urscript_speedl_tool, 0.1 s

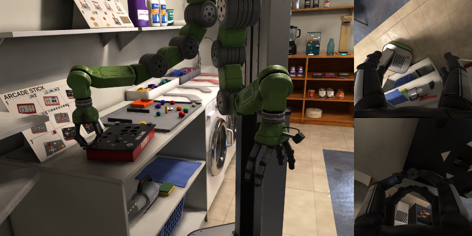R -349 406 1038, 0 100 1, 98 0 19, 18, tips 18 -17 146, 18 17 146, -18 5 142, -18 -6 142. L 247 402 758, 0 100 0, -81 0 -58, 126, tips 18 74 147, 18 -74 147, -18 -74 147, -18 74 147. Base. Camera 477, -1 29 96, 100 5 0

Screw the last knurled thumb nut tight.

speedl(in_tool([-0.005, -0.037, 0.000, 0.04, 0.01, 2.17]), a=5) # right
rq_move(247) # right
set_thumb([0.000, 0.000, 0.000]) # right
set_index([0.000, 0.000, 0.000]) # right
set_middle([0.000, 0.000, 0.000]) # right
set_ring([0.000, 0.000, 0.000]) # right
speedl(in_tool([0.000, 0.000, 0.000, 0.00, 0.00, 0.00]), a=5) # left
rq_move(0) # left
set_thumb([0.000, 0.000, 0.000]) # left
set_index([0.000, 0.000, 0.000]) # left
set_middle([0.000, 0.000, 0.000]) # left
set_ring([0.000, 0.000, 0.000]) # left
set_base([0.000, 0.000, 0.00])
